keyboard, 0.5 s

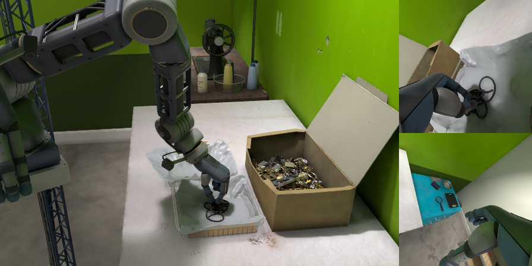R -232 263 447, 0 100 0, 56 0 -83, 81, tips 13 -10 103, 18 89 104, 3 90 105, -11 90 102. L 34 612 891, 1 100 0, -95 1 31, 0, tips 13 -32 104, 14 -45 105, 6 -37 56, -8 -35 49. Camera 645, 0 43 90, 100 1 0

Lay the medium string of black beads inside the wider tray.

L> z6 thumb -1 8 2 index -1 -10 2 middle 0 1 5 ring 0 2 6
